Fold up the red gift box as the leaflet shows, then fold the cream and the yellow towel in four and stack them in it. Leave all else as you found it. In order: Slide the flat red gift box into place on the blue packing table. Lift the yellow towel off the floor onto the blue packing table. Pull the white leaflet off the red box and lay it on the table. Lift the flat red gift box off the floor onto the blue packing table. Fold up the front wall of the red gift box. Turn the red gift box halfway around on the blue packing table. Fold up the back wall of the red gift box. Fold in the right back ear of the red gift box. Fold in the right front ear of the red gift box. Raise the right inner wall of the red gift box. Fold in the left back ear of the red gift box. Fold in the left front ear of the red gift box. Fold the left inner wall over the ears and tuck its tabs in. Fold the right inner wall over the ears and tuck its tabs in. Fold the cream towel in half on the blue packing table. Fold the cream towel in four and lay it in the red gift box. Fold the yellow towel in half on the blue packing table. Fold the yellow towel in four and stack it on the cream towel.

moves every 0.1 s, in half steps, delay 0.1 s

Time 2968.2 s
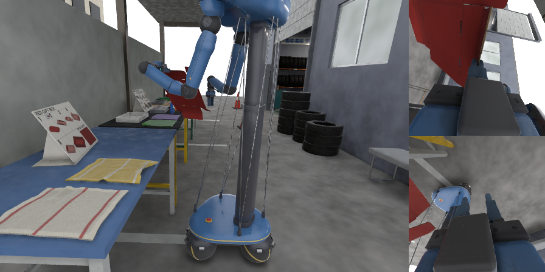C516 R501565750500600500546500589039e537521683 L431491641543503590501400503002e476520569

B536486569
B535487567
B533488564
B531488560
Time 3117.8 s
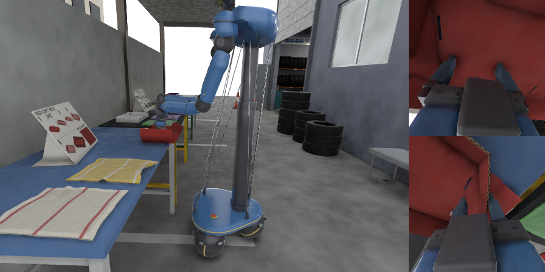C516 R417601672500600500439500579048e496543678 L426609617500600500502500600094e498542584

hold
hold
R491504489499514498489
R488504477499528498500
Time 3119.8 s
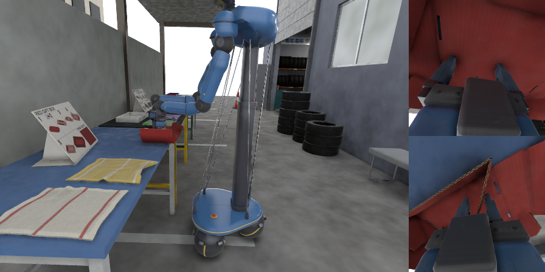C516 R410601651500600501539499592037e486540671 L426609617500600500502500600094e498542584

hold
hold
R500500504499494498500
R505498511499488498500
R510494515500482500500
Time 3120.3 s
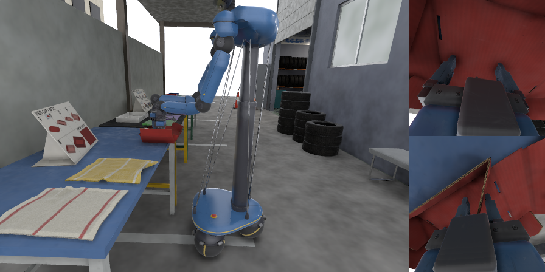C516 R410600652500600500537500593037e487540671 L426609617500600500502500600094e498542584

R515492519500478500500
R518484529500472500500
R518474536500468500500
R516468540499468498500
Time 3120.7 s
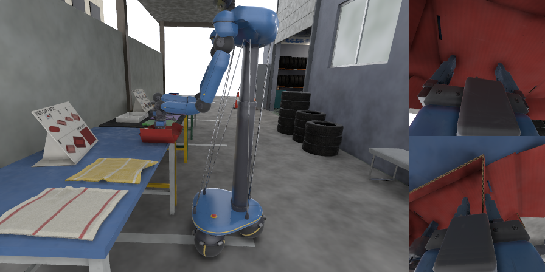C516 R414597657499600500518500598037e493542674 L426609617500600500502500600094e498542584

R510464541499474498500
R504464536502482499500
R501470528502490499500
R500478519502494499500
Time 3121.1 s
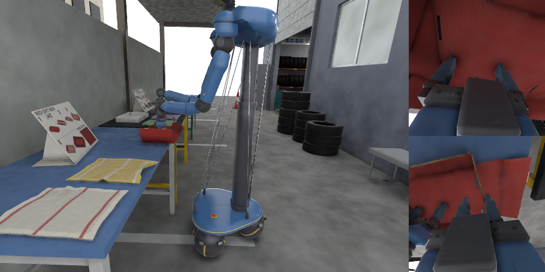C516 R417589665499600500502500600037e495543676 L426609617500600500502500600094e498542584

R498486515500496500500
R497494507499498498500
R497500502
hold
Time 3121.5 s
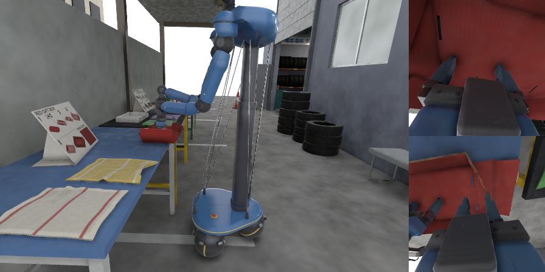C516 R418585668500600500498500600037e495543677 L426609617500600500502500600094e498542584

hold
R500502507498500501462
R508504516496500500500
R515504528491502501500
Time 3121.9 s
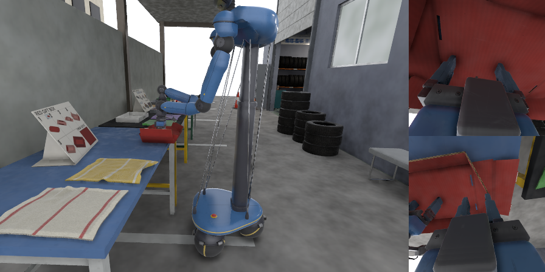C516 R419585669499600498498502600029e497544677 L426609617500600500502500600094e498542584

R522504538489502502500
R528504548486502504500
R533504555484504505500
R536506557483504503500
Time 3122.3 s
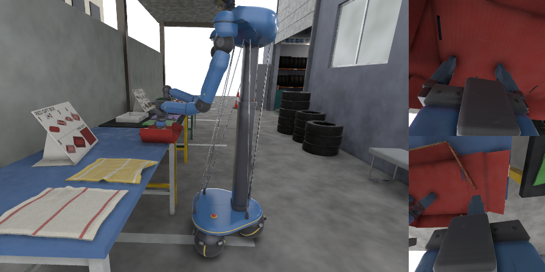C516 R426586680496599488500512599000e505546681 L426609617500600500502500600094e498542584

R536506557482502505500
R537510555481502503500
R540516553479502501500
R540524548478500502500
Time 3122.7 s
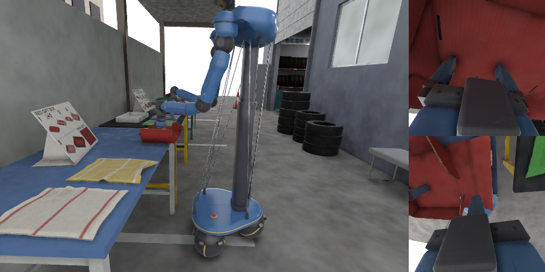C516 R435587692492596472501528596000e513547682 L426609617500600500502500600094e498542584

R542532544477498501500
R543534542476498499500
R542534540474498500500
R541538538474498500500
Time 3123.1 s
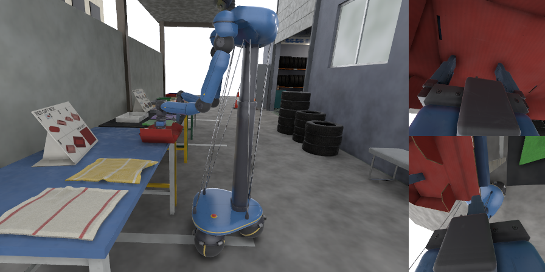C516 R446594701491588454499546589000e516547683 L426609617500600500502500600094e498542584

R540540534476498499500
R531542518478498499500
R518542505483498499500
R508536497487498499500
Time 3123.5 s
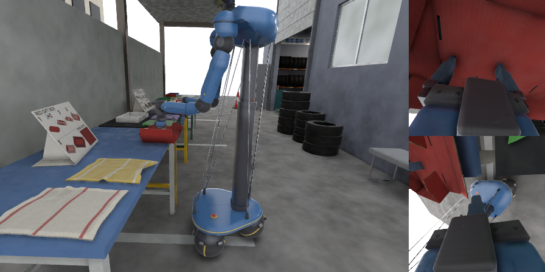C516 R453603706492579439498561579000e514547686 L426609617500600500502500600094e498542584

R504526495492500498500
R501516497
R497506499500500500500
hold
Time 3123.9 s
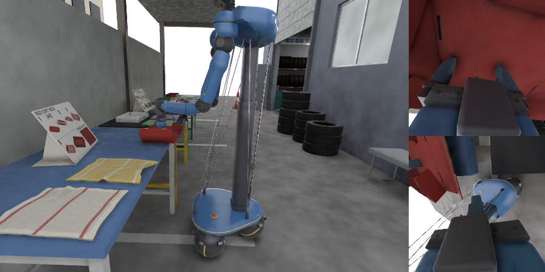C516 R454607705492577436498564577000e514546687 L426609617500600500502500600094e498542584

hold
R493508485499500498500
R491514470
R492512465
R493504467
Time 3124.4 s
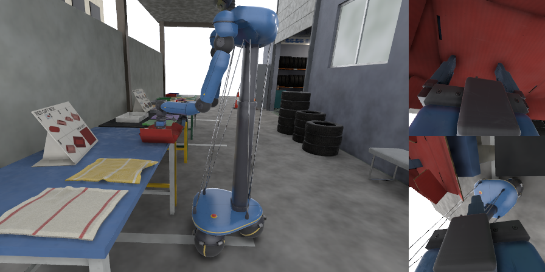C516 R454608701492576436498564577000e515547685 L426609617500600500502500600094e498542584

R492488477
R490476485
R489470486497500499500
R485470484494500499500
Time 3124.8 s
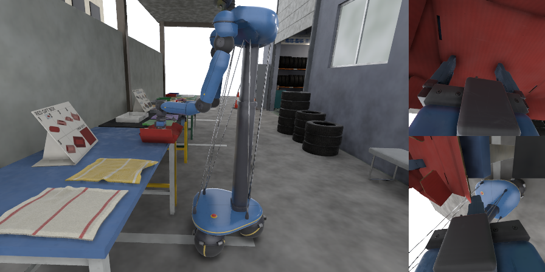C516 R453604696492576436498564577000e517547683 L426609617500600500502500600094e498542584

R482474483493500500500
R477476479490498499500
R473480477489498498500
R473486472488500496500
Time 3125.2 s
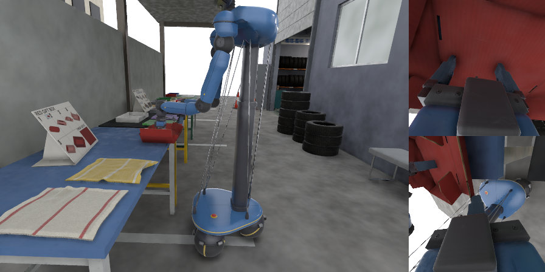C516 R449598691493572431498569573000e515547684 L426609617500600500502500600094e498542584

R471490469486500497500
R468494468486500500500
R467498466486500500500
R468502464486500497500
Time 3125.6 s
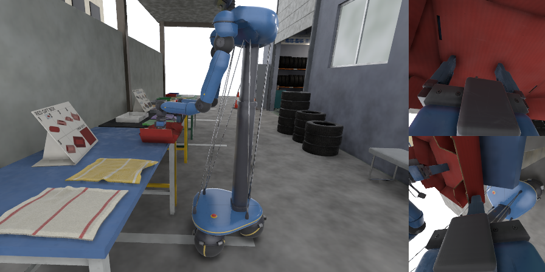C516 R443596685494565424499576565000e511546686 L426609617500600500502500600094e498542584

R466504462488500496500
R466504465490500495500
R465506468492500495500
R467508466495502496500
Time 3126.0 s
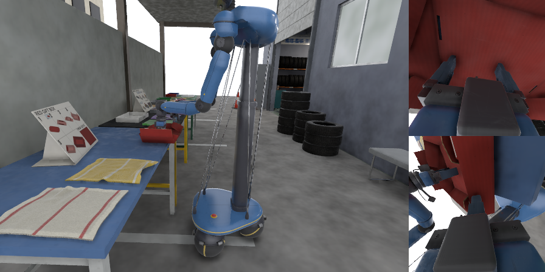C516 R438596678497559419500581559000e508546687 L426609617500600500502500600094e498542584

R469508470
R470510472
R472510475
R474508478500500500500
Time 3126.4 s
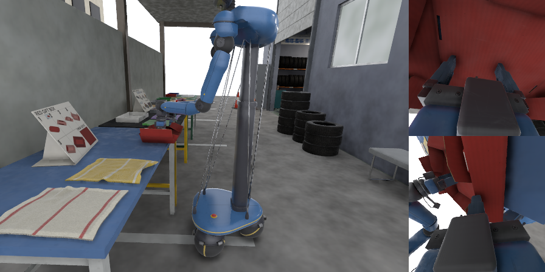C516 R431597671497557418502582557000e503545688 L426609617500600500502500600094e498542584

R478506481
R483506485
R489504490
hold
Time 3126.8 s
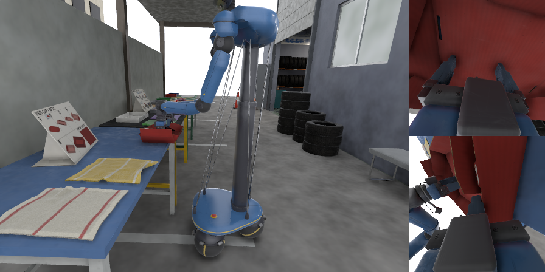C516 R428598667498557418502582557000e501544687 L426609617500600500502500600094e498542584

hold
hold
hold
hold
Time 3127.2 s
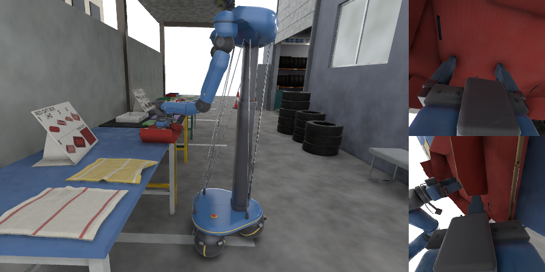C516 R428598667497557418502582557000e501544687 L426609617500600500502500600094e498542584

hold
hold
R496496505503500501500
R496488509506500501500
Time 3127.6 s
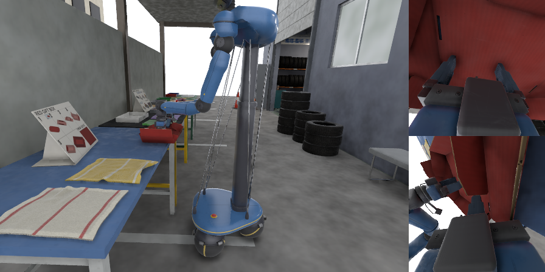C516 R428598667497558418502582558000e501545687 L426609617500600500502500600094e498542584

R497480514508500502500
R498474520509500504500
R507474529513500506500
R513476539514500508500
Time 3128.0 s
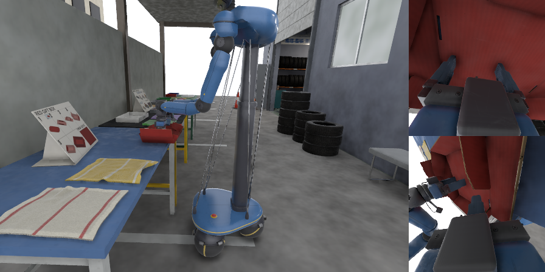C516 R428593671495563422500578563000e505545686 L426609617500600500502500600094e498542584

R518480543513500509500
R520486547513502509500
R526492548511502507500
R529498546509500506500
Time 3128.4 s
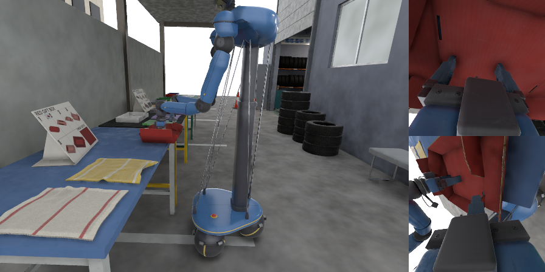C516 R434588681490570430495570571000e511546685 L426609617500600500502500600094e498542584

R530504543508500505500
R531508545507500503500
R532510543505500504500
R533512541506500501500
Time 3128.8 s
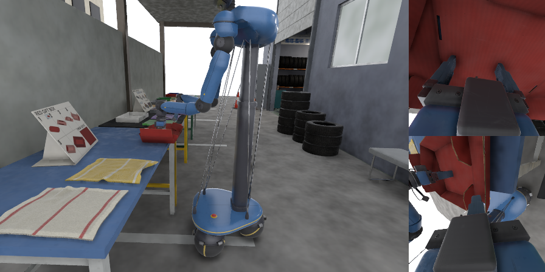C516 R441589691486573433493566575000e515547684 L426609617500600500502500600094e498542584

R534518535504500500500
R534526528503500498500
R530530517502500496500
R523530507501500494500
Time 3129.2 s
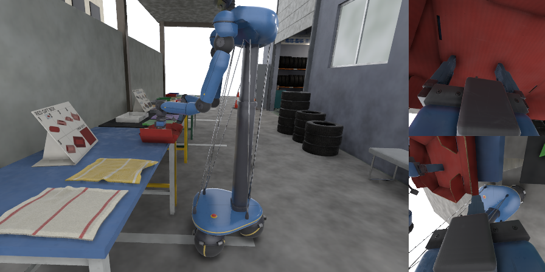C516 R450593698486575435493564576000e518547683 L426609617500600500502500600094e498542584

R515524502501500494500
R510518501501500494500
hold
R498504501
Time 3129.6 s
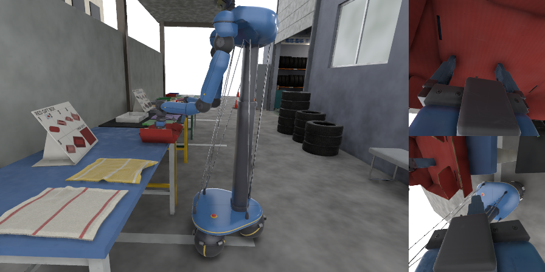C516 R454597698489576436495564577000e518547682 L426609617500600500502500600094e498542584

hold
hold
R493520481500500496500
R488540463499500491500
R487550456500500493500
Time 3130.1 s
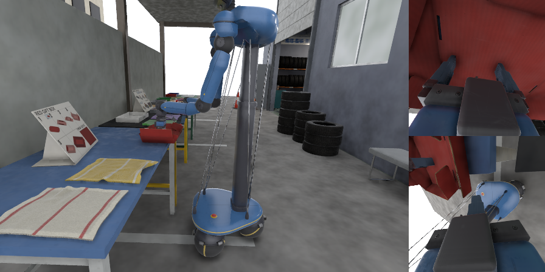C516 R453600696490576436496564577000e519547682 L426609617500600500502500600094e498542584

R490550459500500496500
R494546461
R495540465
R495530473
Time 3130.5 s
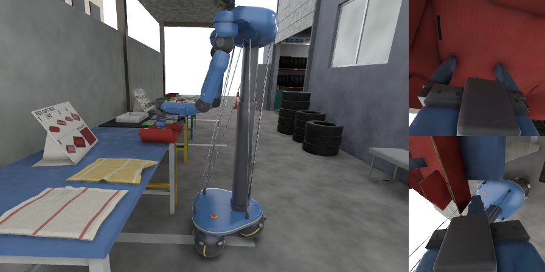C516 R452610687493576435498565576000e520547680 L426609617500600500502500600094e498542584

R495520477
R495506482
R498494485
R496484490
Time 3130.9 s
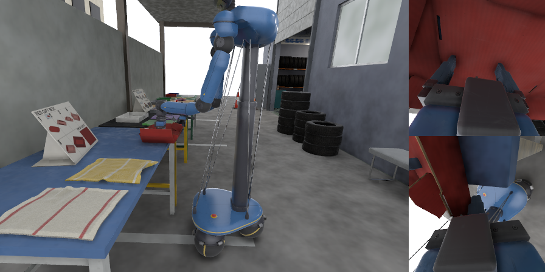C516 R452613682493576436498564577000e521547679 L426609617500600500502500600094e498542584

R498480489
R497478488
R498478485
R497480483
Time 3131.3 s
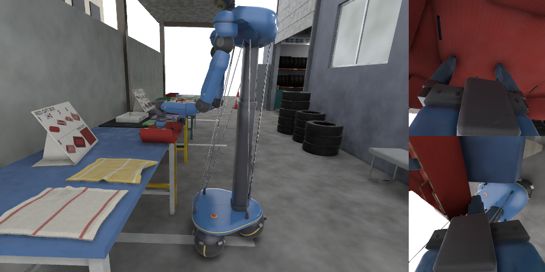C516 R452608681492577436498564577000e523547679 L426609617500600500502500600094e498542584

R497482483
R495484484
R495486484
R494490487
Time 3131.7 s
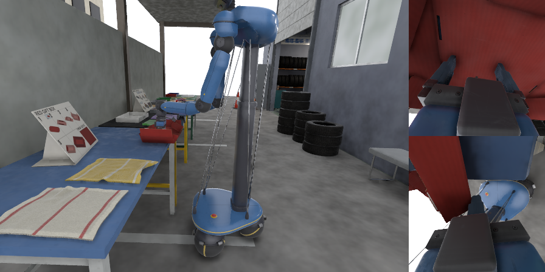C516 R452604679492576436498564577000e524547678 L426609617500600500502500600094e498542584

hold
hold
hold
R493500497
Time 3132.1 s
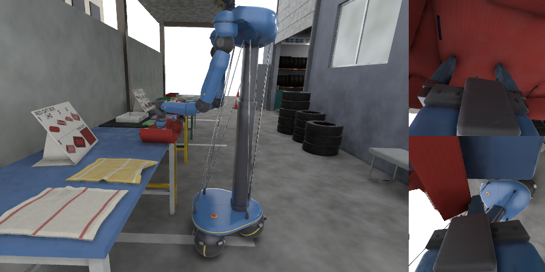C516 R452603678492576436498564577000e525547678 L426609617500600500502500600094e498542584

R490498495
R486496492
R486494492
R486494492
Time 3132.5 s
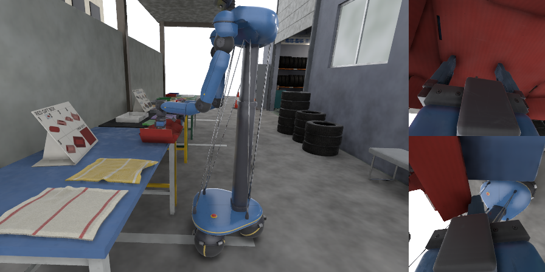C516 R450602677493576436498564576000e524547678 L426609617500600500502500600094e498542584

R484494494499500498500
R482496495
R483496496499500498500
R485496495
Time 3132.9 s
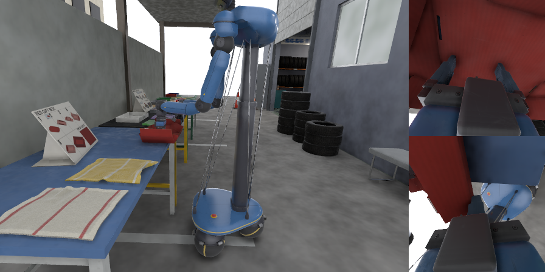C516 R448601676494576435499565576000e523547679 L426609617500600500502500600094e498542584

R485496495497500499500
R482496495
R481496496497500499500
R481496496496500500500
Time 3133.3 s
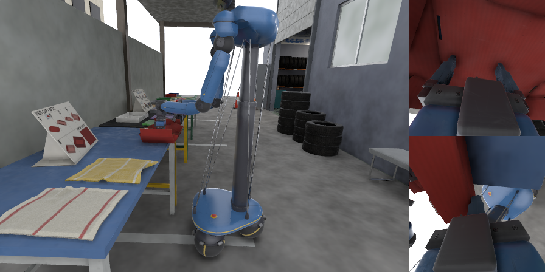C516 R447601675494575435499566576000e521547680 L426609617499600500502500600094e498542584

R482496495
R482496495496500500500
R482496495
R482496495496500500500
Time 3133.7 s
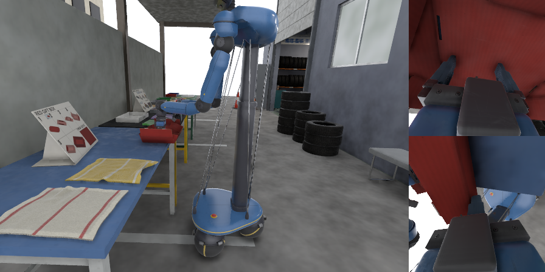C516 R444600674495574433499568574000e519547681 L426609617499600500501500600094e498542584

R482496495
R482498495497502499500
R482498495496502498500
R482498495
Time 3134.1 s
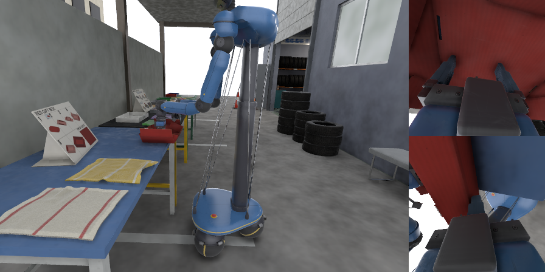C516 R442599673495572431500569572000e517547682 L426609617499600500501500600094e498542584

R482498495496500500500
R482498495
R482498495497500499500
R482498495497500499500
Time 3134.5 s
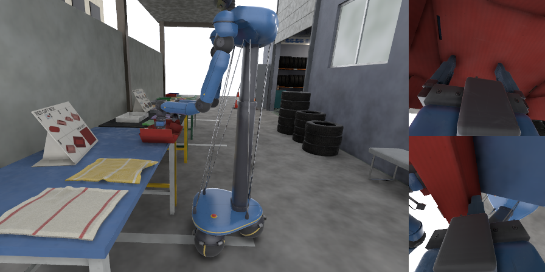C516 R440599672496571429500571571000e514547683 L426609617499600500501500600094e498542584

R482498495496500498500
R482498495
R482500495497500499500
R482500495496500500500
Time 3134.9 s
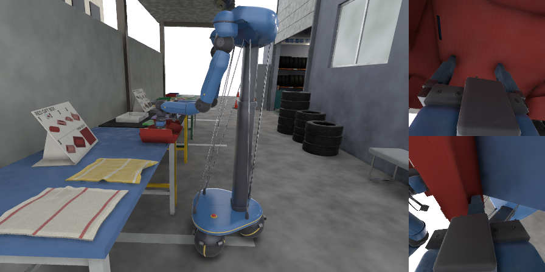C516 R437599671497569428501572569000e512546683 L426609617499600500501500600094e498542584

R482500495
R482498495496502498500
R481498493494502499500
R481500493494500499500
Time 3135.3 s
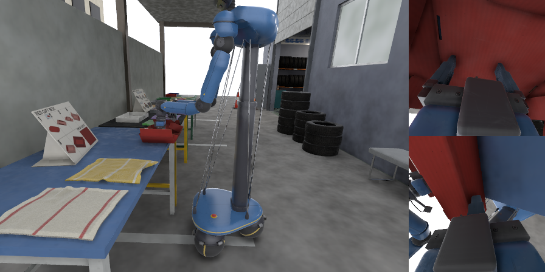C516 R435598670497567426502574567000e509546684 L426609617499600500501500600094e498542584

R482500495
R482500495496500500500
R482500495494502499500
R482500495
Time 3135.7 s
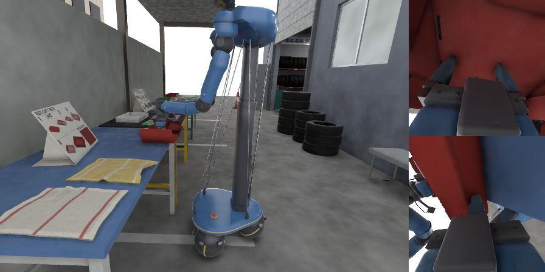C516 R433598669498565424502576565000e506546685 L426609617499600500501500600094e498542584

R482500495
R481502496
R481502496
R482502495
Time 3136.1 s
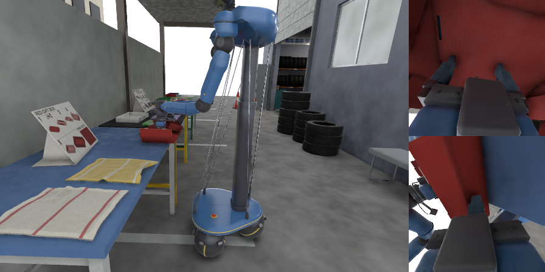C516 R430598668498564424503576564000e505545686 L426609617499600500501500600094e498542584

R484502494
R485500495
R486500497
hold
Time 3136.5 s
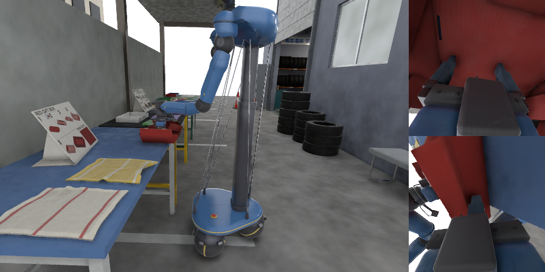C516 R428598667498564423503577564000e503545686 L426609617499600500501500600094e498542584

hold
hold
R493502507
R492504514500500500500
R493504519
